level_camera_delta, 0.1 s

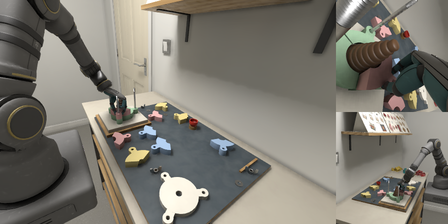R -206 319 612, 1 97 -23, 100 1 8, 8, tips 12 26 104, 13 54 105, 5 38 52. Base. Camera 409, 2 45 90, 100 -5 0

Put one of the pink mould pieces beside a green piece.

R501501499500501500493t501516495i503485495 B500500500
